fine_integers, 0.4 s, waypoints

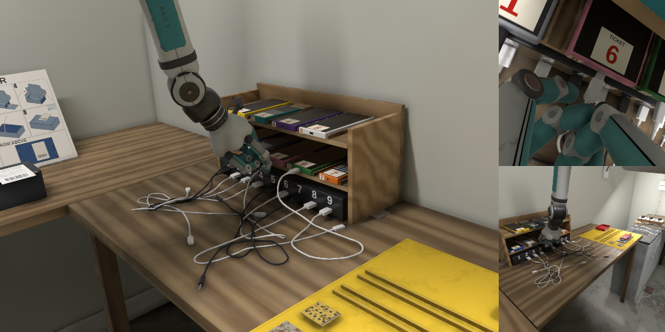R 674 107 77, 58 -5 -82, -26 -96 -12, 18, tips 0 -19 143, -21 7 90, 12 16 147, 12 1 116, 10 -10 115. Base. Camera 165 -793 459, 45 83 -34, 86 -50 -7
67439,10702,7700,-29267,4471,-9403,1836,0,-1920,14307,-2117,675,9049,1209,1631,14663,1199,107,11621,975,-1036,11487,0,0,0

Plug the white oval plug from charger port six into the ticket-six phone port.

67428,10705,7699,-29275,4467,-9401,1300,0,-1601,14563,-2023,613,9333,1003,1322,14675,1109,-312,11208,1195,-589,11054,-4,5,0
